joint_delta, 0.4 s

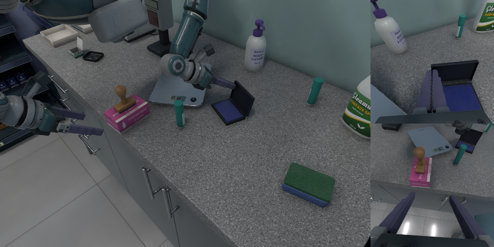R joints 39 100 -92 127 132 -29 76, 159 -204 114, 10 69 -72, 99 -15 0, 80. L joints 72 5 -129 83 -134 99 156, 368 196 66, 46 69 -56, 84 -55 0, 2. Torso joints 800. Camera 673 -436 569, -45 56 -69, 81 58 -6

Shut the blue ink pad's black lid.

R500500499500501500499500 L397391418357441589526540
